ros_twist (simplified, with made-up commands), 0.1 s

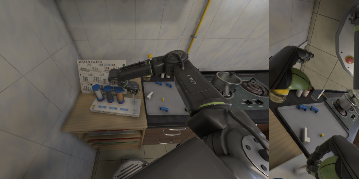R 502 -208 969, 0 -1 -100, -1 -100 1, 4, tips 17 39 124, 23 50 124, 6 66 127, -10 42 56, -22 41 51. L 28 257 493, -76 -24 -61, -38 -59 71, 96, tips 15 12 123, 21 -106 124, 4 -106 125, -13 -107 122, -28 -104 102. Base. Head -25 45. Camera 99 -34 1449, 64 -30 -71, -42 -91 0

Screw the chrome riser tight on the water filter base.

right_twist: {linear: {x: -0.004, y: 0.011, z: 0.008}, angular: {x: 0.00, y: 0.03, z: 1.40}}
right_gripper: {position: 0.010}
right_thumb: {thumb_x: -0.003, thumb_y: -0.028, thumb_z: 0.002}
right_index: {index_x: 0.000, index_y: 0.024, index_z: 0.005}
right_middle: {middle_x: -0.002, middle_y: 0.022, middle_z: 0.002}
right_ring: {ring_x: 0.000, ring_y: 0.000, ring_z: 0.000}
right_little: {little_x: 0.000, little_y: 0.000, little_z: 0.000}
left_twist: {linear: {x: 0.000, y: 0.000, z: 0.000}, angular: {x: 0.00, y: 0.00, z: 0.00}}
left_gripper: {position: 0.096}
left_thumb: {thumb_x: 0.000, thumb_y: 0.000, thumb_z: 0.000}
left_index: {index_x: 0.000, index_y: 0.000, index_z: 0.000}
left_middle: {middle_x: 0.000, middle_y: 0.000, middle_z: 0.000}
left_ring: {ring_x: 0.000, ring_y: 0.000, ring_z: 0.000}
left_little: {little_x: 0.000, little_y: 0.000, little_z: 0.000}
cmd_vel: {linear: {x: 0.000, y: 0.000}, angular: {z: 0.00}}
head: {pan: 0.00, tilt: 0.00}
